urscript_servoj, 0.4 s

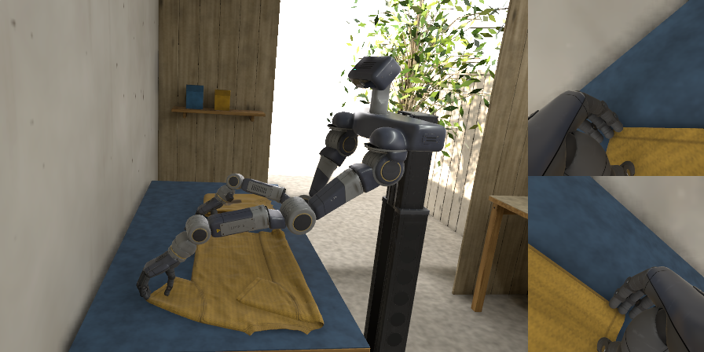R joints -20 34 43 73 -8 -65 -24, 611 -243 826, 0 0 -100, 100 1 0, 38, tips 15 20 124, 21 73 126, 4 74 125, -13 74 122, -28 76 110. L joints 5 62 9 18 -1 -43 -12, 750 255 826, 1 0 -100, -100 1 -1, 38, tips 15 -20 124, 21 -73 126, 4 -73 125, -12 -74 121, -28 -76 109. Torso joints 603. Base. Camera 619 1414 1494, -14 -96 -25, -99 12 7
servoj([-0.3487, 0.6014, 0.7540, 1.2803, -0.1470, -1.1268, -0.4205]) # right
rq_move(153) # right
set_thumb([0.015, 0.020, 0.124]) # right
set_index([0.021, 0.073, 0.126]) # right
set_middle([0.004, 0.074, 0.125]) # right
set_ring([-0.013, 0.074, 0.122]) # right
set_little([-0.028, 0.076, 0.110]) # right
servoj([0.0836, 1.0890, 0.1585, 0.3123, -0.0197, -0.7516, -0.2009]) # left
rq_move(154) # left
set_thumb([0.015, -0.020, 0.124]) # left
set_index([0.021, -0.073, 0.126]) # left
set_middle([0.004, -0.073, 0.125]) # left
set_ring([-0.012, -0.074, 0.121]) # left
set_little([-0.028, -0.076, 0.109]) # left
set_torso([0.603])
set_base([0.000, 0.000, 0.0000])

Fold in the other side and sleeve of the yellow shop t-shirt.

servoj([-0.3522, 0.5990, 0.7539, 1.2884, -0.1471, -1.1324, -0.4182]) # right
servoj([0.0806, 1.0769, 0.1586, 0.3341, -0.0195, -0.7609, -0.1996]) # left
rq_move(153) # left
set_index([0.021, -0.074, 0.126]) # left
set_middle([0.004, -0.074, 0.126]) # left
set_little([-0.028, -0.075, 0.110]) # left
set_base([0.000, 0.000, -0.0001])
